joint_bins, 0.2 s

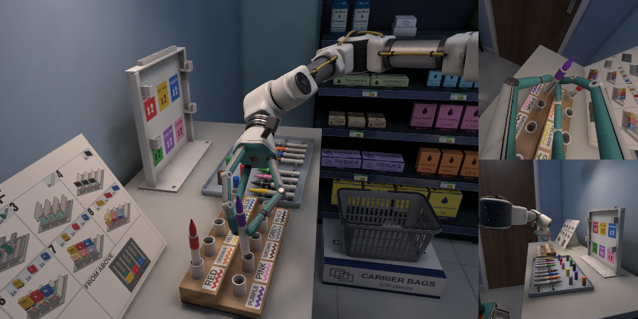R joints 90 39 -90 111 117 -29 55, 568 148 127, 0 90 -43, 100 -3 -6, 9, tips 0 -19 199, 6 3 198, -6 3 198. Torso joints 257. Base. Camera 450 578 487, 22 -86 -46, -97 -24 -3

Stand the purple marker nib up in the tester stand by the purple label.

118 121 135 119 134 124 109 0 128 128 128 128 128 128 128 128 128 128 128 128 128
